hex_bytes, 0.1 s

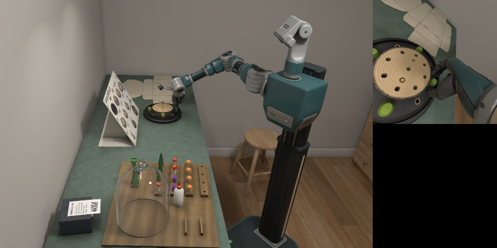R -16 916 1842, 1 100 -1, 3 1 100, 40, tips 15 19 125, 24 75 126, 7 74 125, -10 40 64, -22 39 58. Base. Camera 965, 3 49 87, 100 -6 0

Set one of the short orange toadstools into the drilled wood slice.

7F07BB77C8027FE7E3943800800800800800800800800800800800800800800800800800800
